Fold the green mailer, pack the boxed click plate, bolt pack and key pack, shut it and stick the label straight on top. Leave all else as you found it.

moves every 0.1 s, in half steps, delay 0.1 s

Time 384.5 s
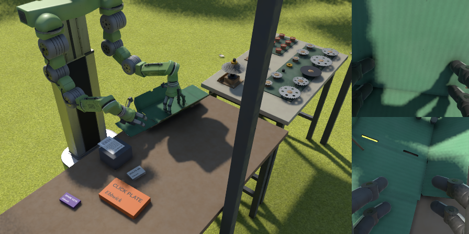C539 R459788598553574541580471448055t519464647i518535647m482535647r482465647e370765620 L504798645507599492566502575099t518558647i518444648m482440647r482560646e440756693

R583504399499490470500r500497500 Lt501501501
R588504403493490472500t500497500i500503500m500503500r500496500 Li500496499
R590504408487490475500t500497500i500503500m500503500 Li500501500
R582502420486490480500m500502500 Li500501501
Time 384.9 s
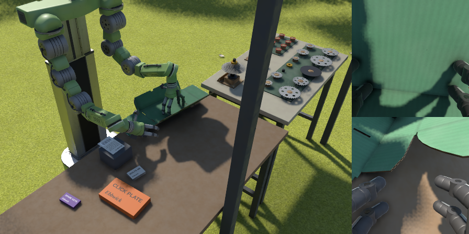C539 R478788574564561547577454456062t519461647i518539647m482539647r482461647e387756598 L504798644509599494565499576119t519562647i518428645m482440647r482560646e439756693

R548502453491496489500 Lt500494501i500509504m500506501r500493501
R518502483495500496500 Lt500487501i500521505m500515501r500484501
Lt499479501i500533506m500526501r500474501
R501500503 Lt500477501i500536505m500527500r500475500
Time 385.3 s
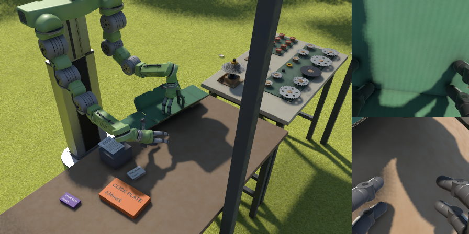C539 R486789566566558547575446461066t519459647i518541647m482541647r482460646e392751593 L504798644509599494565499576119t519562646i518428645m482444648r482554647e439756693

Lt500482501i500531504m500515500r500490500
Lt500491501i500526502m500496500r500505501
R503502503 Lt500496501i500519502m500486500r500514501
Lt500499501i500514502m500484500r500516500
